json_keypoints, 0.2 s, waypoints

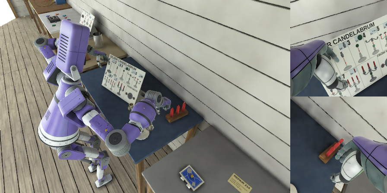R 473 -367 219, -1 0 -100, 99 17 -1, 42, tips 15 19 125, 23 75 126, 6 75 126, -10 40 66. L 381 264 253, 4 -34 -94, -100 -9 -1, 37, tips 15 -11 124, 15 -82 125, 6 -44 74, -10 -40 66. Base. Camera -16 -898 1035, 40 59 -70, 82 -57 -1
{"right": {"points": [474.1, -366.9, 339.1, 442.7, -372.3, 219.4, 503.3, -362.0, 218.8], "thumb": [14.8, 18.6, 124.7], "index": [23.4, 75.5, 125.8], "middle": [5.8, 74.9, 125.5], "ring": [-9.8, 40.0, 65.7]}, "left": {"points": [375.9, 305.0, 365.6, 352.3, 261.8, 252.5, 408.9, 266.9, 253.0], "thumb": [15.2, -11.0, 123.9], "index": [15.5, -82.0, 125.5], "middle": [6.4, -43.8, 74.3], "ring": [-10.0, -39.9, 65.8]}, "base": [0.0, 0.0, 0.000]}

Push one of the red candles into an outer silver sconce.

{"right": {"points": [522.2, -353.8, 322.1, 492.9, -361.2, 202.0, 552.2, -346.3, 202.2], "thumb": [14.4, 18.1, 124.2], "ring": [-9.8, 40.1, 65.5]}, "left": {"points": [376.4, 305.2, 364.8, 352.7, 261.9, 251.8, 409.4, 267.0, 252.3], "thumb": [15.1, -11.1, 123.9], "index": [15.5, -82.1, 125.5], "middle": [6.4, -43.8, 73.8], "ring": [-10.0, -40.5, 65.0]}, "base": [0.1, 0.0, 0.000]}
